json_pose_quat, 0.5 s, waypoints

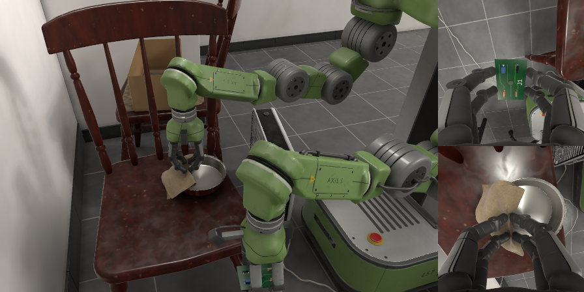R 658 -76 503, 1 1 -100, -97 26 -1, 0, tips 18 -11 147, 18 4 147, -18 7 148, -18 -9 147. L 600 297 523, -1 0 -100, -17 -99 0, 46, tips 18 31 147, 18 -31 146, -18 -31 146, -18 31 146. Camera 770 635 1100, -22 -77 -60, -96 28 -1
{"right": {"position": [0.658, -0.076, 0.503], "rotation": [0.005, -0.608, 0.794, 0.000], "gripper": 0.000, "thumb": [0.018, -0.011, 0.147], "index": [0.018, 0.004, 0.147], "middle": [-0.018, 0.007, 0.148], "ring": [-0.018, -0.009, 0.147]}, "left": {"position": [0.600, 0.297, 0.523], "rotation": [0.001, 0.996, -0.085, -0.003], "gripper": 0.046, "thumb": [0.018, 0.031, 0.147], "index": [0.018, -0.031, 0.146], "middle": [-0.018, -0.031, 0.146], "ring": [-0.018, 0.031, 0.146]}}

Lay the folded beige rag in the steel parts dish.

{"right": {"position": [0.606, -0.063, 0.479], "rotation": [0.001, -0.609, 0.794, 0.002], "thumb": [0.018, 0.021, 0.126], "index": [0.018, -0.040, 0.111], "middle": [-0.018, -0.038, 0.112], "ring": [-0.018, 0.035, 0.113]}, "left": {"gripper": 0.031, "thumb": [0.018, 0.025, 0.145], "index": [0.018, -0.023, 0.145], "middle": [-0.018, -0.022, 0.144], "ring": [-0.018, 0.023, 0.145]}}
